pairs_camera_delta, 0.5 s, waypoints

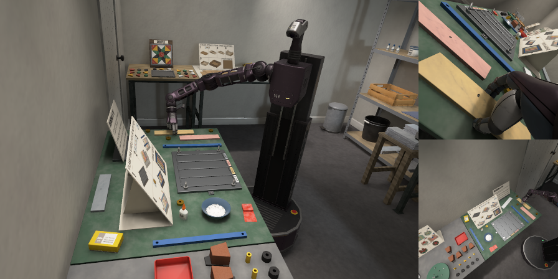R -214 -48 1695, -7 88 46, 20 47 -86, 44, tips 13 12 105, 19 68 105, 5 69 105, -8 34 51, -18 33 46. Base. Camera 765, 7 -88 -46

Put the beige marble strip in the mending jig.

position x=+10 y=-41 z=-36 grip=-14 thumb thumb_x=+3 thumb_y=+33 thumb_z=-10 index index_x=-1 index_y=-18 index_z=-3 middle middle_x=+0 middle_y=-16 middle_z=-4 ring ring_x=+0 ring_y=+1 ring_z=-3 little little_x=+0 little_y=+1 little_z=-2 | base forward=+0 left=+0 turn_left=+0.0
